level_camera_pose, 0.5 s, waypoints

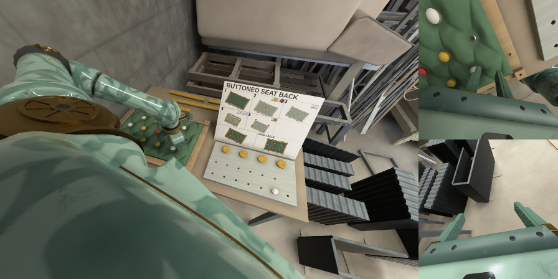R 398 823 -380, 71 68 22, 10 21 -97, 110. L -143 538 351, 0 100 0, 49 0 -87, 32. Base. Head 43 54. Camera 1478, 0 81 58, 100 0 0
R599706155571568522510521403110 L464635338500600500549500413032 B500500500 E500500

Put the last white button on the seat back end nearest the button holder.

R600706155 L508634319500600500549500413040
